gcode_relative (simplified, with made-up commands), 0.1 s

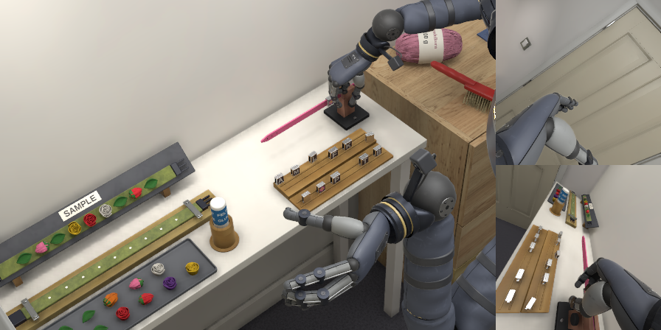R 381 -403 111, 1 -2 -100, 96 27 1, 8, tips 15 30 125, 15 63 125, 6 43 72, -10 41 65, -22 39 58. L 500 419 610, 100 -1 8, -1 -100 6, 96, tips 15 12 123, 21 -106 124, 4 -106 125, -13 -107 122, -28 -104 102. Base. Camera 467 1083 1486, 8 -68 -73, -100 -2 -9

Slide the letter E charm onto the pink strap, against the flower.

T1 G91 G1 X-5.5 Y4.1 Z-2.8 A-0.1 B0.5 C8.8 S8.0
T1 M100 (ring) 0.0 -0.8 1.4
T1 M100 (little) 1.0 -0.3 0.1
M100 (base) 0.1 0.0 0.0
